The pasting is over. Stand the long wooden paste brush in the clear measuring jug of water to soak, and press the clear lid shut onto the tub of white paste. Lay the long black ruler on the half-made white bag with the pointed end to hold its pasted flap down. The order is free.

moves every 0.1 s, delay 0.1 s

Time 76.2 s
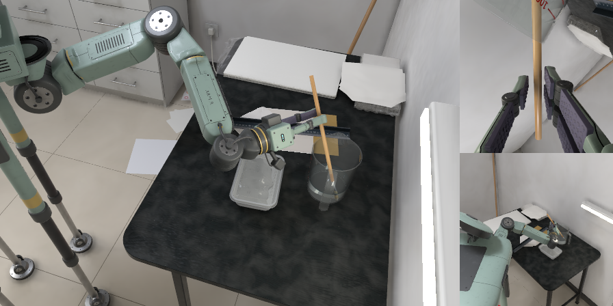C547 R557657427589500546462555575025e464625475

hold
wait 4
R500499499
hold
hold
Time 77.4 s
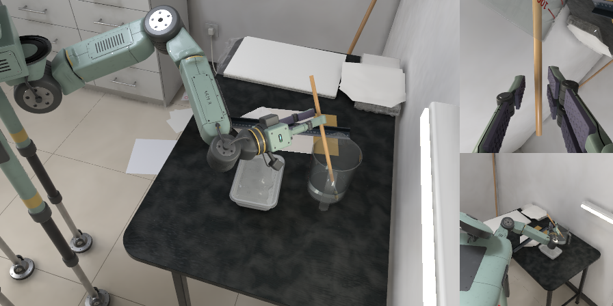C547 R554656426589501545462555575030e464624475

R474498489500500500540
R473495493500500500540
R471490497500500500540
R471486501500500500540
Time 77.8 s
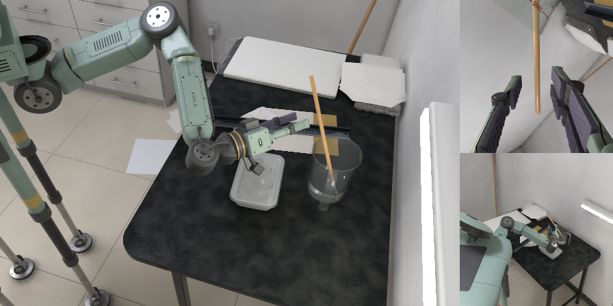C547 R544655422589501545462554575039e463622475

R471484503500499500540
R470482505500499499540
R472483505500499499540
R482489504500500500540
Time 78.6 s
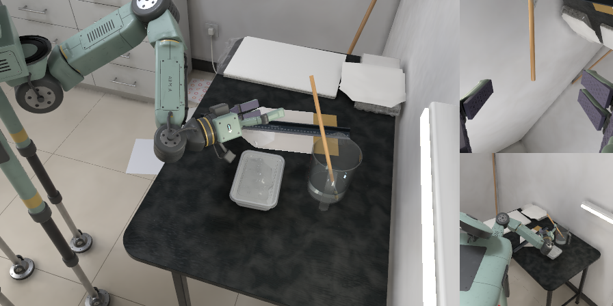C547 R527646424589500545463555575113e458614480

hold
hold
hold
hold
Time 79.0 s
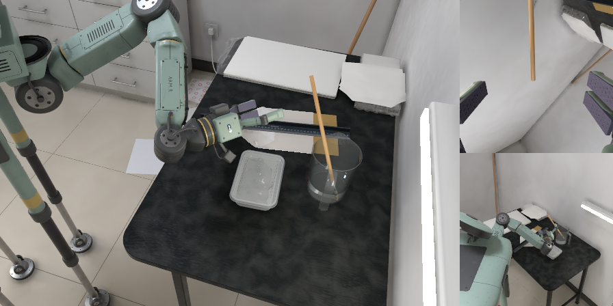C547 R527646424589500545462555575120e458614479

hold
hold
hold
hold
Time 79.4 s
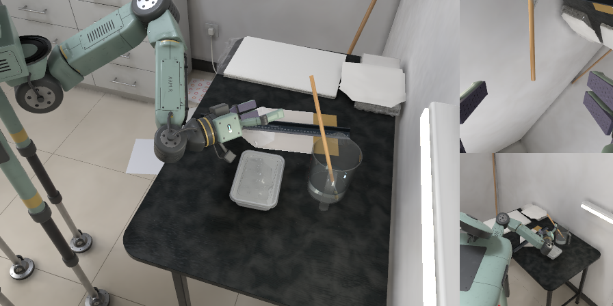C547 R527646424589500545462555575120e458614479

done
